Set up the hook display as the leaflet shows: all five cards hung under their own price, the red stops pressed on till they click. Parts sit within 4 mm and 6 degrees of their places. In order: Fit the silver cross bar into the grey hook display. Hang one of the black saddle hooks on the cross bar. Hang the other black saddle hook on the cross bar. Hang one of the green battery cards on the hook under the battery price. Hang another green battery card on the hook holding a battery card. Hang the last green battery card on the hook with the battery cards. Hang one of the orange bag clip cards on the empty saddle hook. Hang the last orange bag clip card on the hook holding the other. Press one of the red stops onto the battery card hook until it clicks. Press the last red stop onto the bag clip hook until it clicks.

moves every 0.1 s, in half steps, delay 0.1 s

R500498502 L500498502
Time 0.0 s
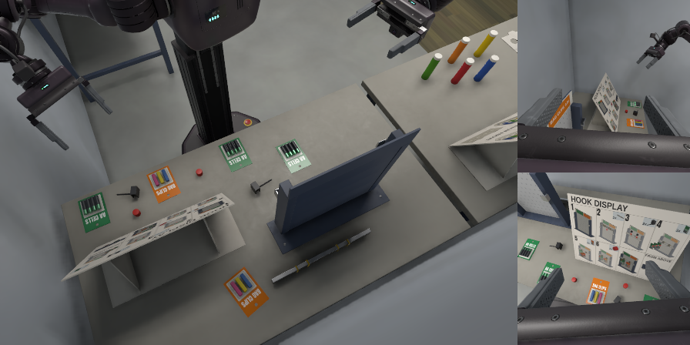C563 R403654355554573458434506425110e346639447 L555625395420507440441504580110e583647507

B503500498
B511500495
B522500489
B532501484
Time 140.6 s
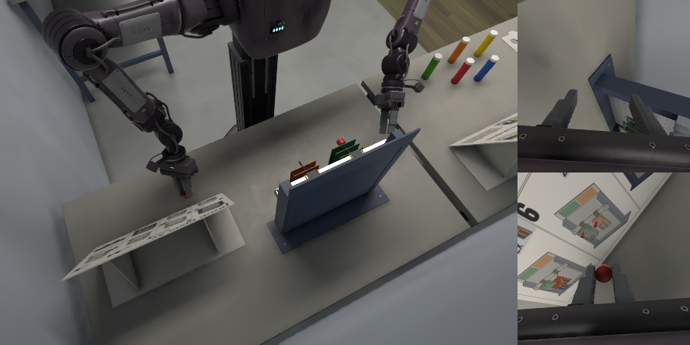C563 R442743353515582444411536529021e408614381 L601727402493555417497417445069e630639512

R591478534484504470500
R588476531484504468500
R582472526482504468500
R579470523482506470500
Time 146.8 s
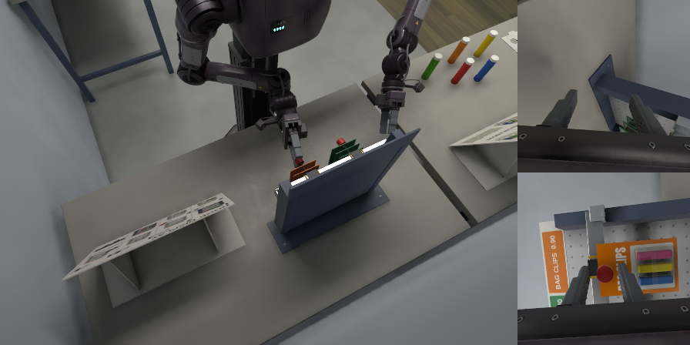C563 R525702362516492402504600492038e443704449 L601727402493555417497417445069e630639512

R457496548498500500500
R443492545e445470529
R438490544498498500500e438460540
R439490544
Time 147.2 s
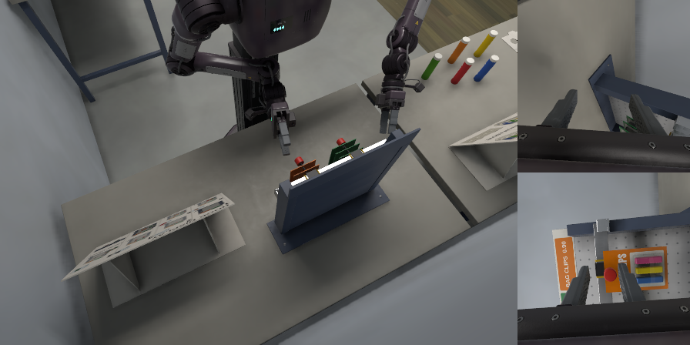C563 R515701372516491402503600492041e434699454 L601727402493555417497417445069e630639512

R455492539
R475494531500502498500
R490498518
R496498507500502500500
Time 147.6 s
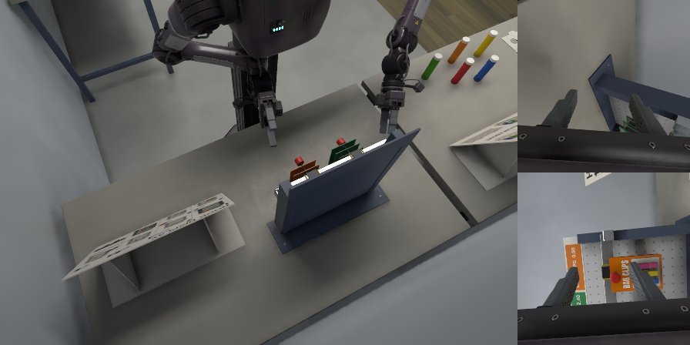C563 R508700380517491402504600492068e424692460 L601727402493555417497417445069e630639512

hold
R496500499
hold
hold
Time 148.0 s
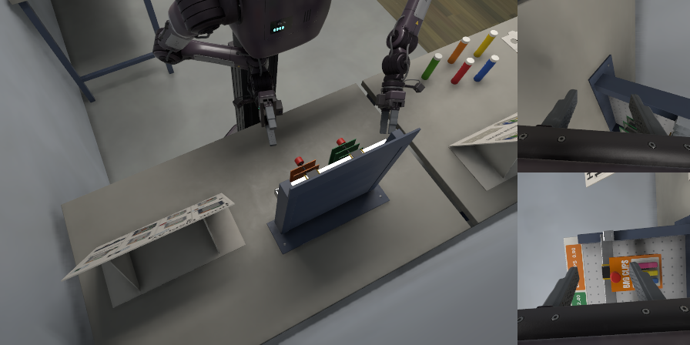C563 R507700380516491402504600492068e424692460 L601727402493555417497417445069e630639512

hold
hold
hold
hold
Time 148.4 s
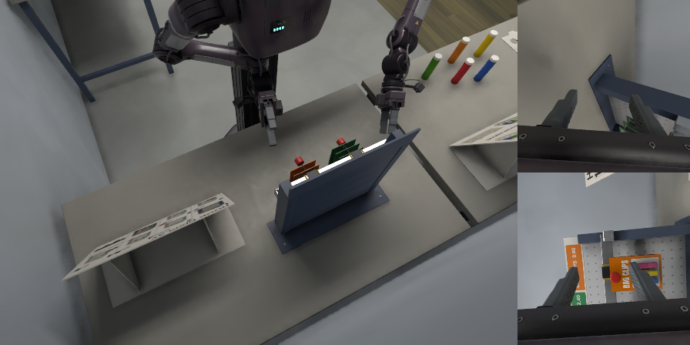C563 R508700380516491402504600492068e424692460 L601727402493555417497417445069e630639512

hold
hold
hold
hold
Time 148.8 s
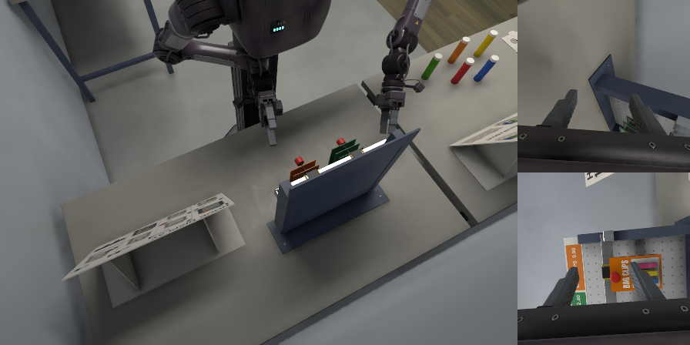C563 R508700380516491402504600492068e424692460 L601727402493555417497417445069e630639512

done
